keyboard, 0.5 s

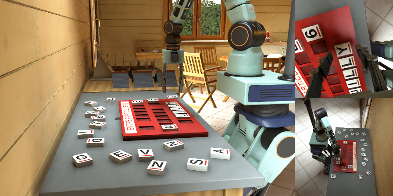R 118 273 1348, 0 100 0, 99 0 13, 66. Base. Camera 359, 0 23 97, 100 0 0

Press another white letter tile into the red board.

B -6 -80 0.0
